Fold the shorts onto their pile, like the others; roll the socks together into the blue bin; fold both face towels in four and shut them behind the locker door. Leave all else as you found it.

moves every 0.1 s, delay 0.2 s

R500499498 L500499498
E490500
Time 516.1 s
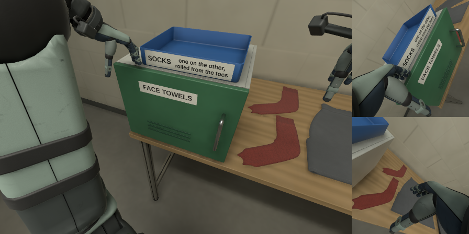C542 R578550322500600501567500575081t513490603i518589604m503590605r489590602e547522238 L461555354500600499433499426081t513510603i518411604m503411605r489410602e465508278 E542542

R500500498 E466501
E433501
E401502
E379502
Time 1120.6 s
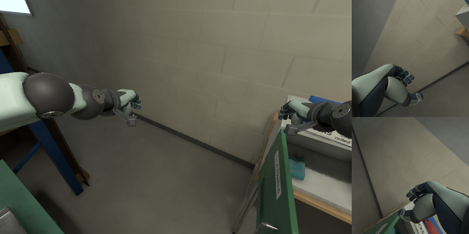C536 R576577343504593537510463592033t512516604i517562605m503562605r489563602e592523236 L464578355509593536478538410036t513485604i518436605m503436605r490436602e403531269 E506536

hold
hold
hold
hold
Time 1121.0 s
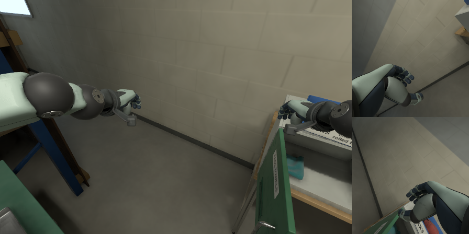C536 R575578343504593537510463592033t512516604i517562605m503562605r489563602e590523237 L463577355509593536478538410036t513485604i518436605m503436605r490436602e402532270 E506536

hold
hold
hold
E493509
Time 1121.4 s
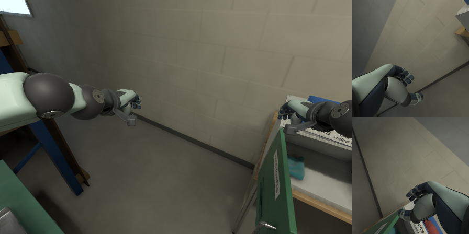C536 R576577343504593537510463592033t512516604i517562605m503562605r489563602e590523237 L464578355509593536478538410036t513485604i518436605m503437605r490436602e402532269 E506536

E482524
E474533
E479528
hold
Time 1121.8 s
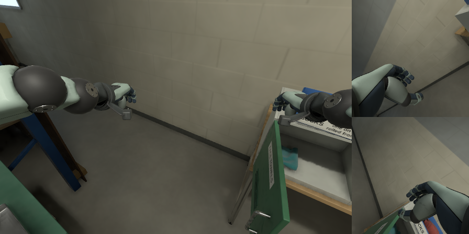C539 R571576347502593537506463593033t512516604i517562605m503562605r489563602e590522241 L458576354508593537481538409036t513485604i518436605m503436605r490436602e401530266 E503539

hold
hold
hold
hold
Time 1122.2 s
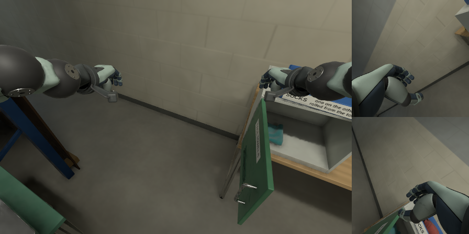C543 R563574352500593537501463593033t512516604i517562605m503562605r489563602e589520247 L451574352505593537487538408036t513485604i518436605m503436605r490436602e398528261 E500543

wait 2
B503501500
B510503500
B518506500
B525509501
B531512501
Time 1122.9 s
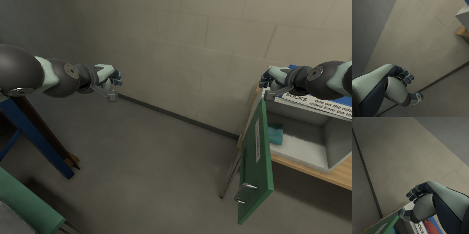C543 R563574352500593537501463593033t512516604i517562605m503562605r489563602e588520249 L451574353505593537487538408036t513485604i518436605m503437605r490436602e398529262 E500543

B537514501
B542515500
B547516500
B550518501
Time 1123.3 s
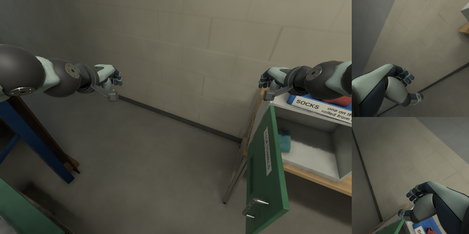C543 R563574352500593537501463593033t512516604i517562605m503562605r489563602e588520248 L451574353505593537487537408036t513485604i518436605m503437605r490436602e398529262 E500543

B553519501
B554519501
B555519501
B554519501
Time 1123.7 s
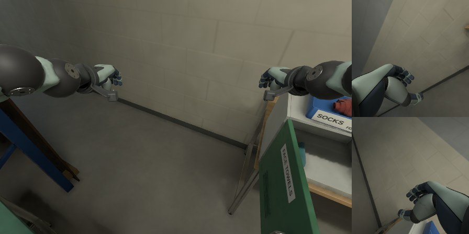C543 R563574352500593537501463593033t512516604i517562605m503562605r489563602e588520248 L451574353505593537487538408036t513485604i518436605m503437605r490436602e398529261 E500543

B552519501
B549518501
B546517501
B541515501
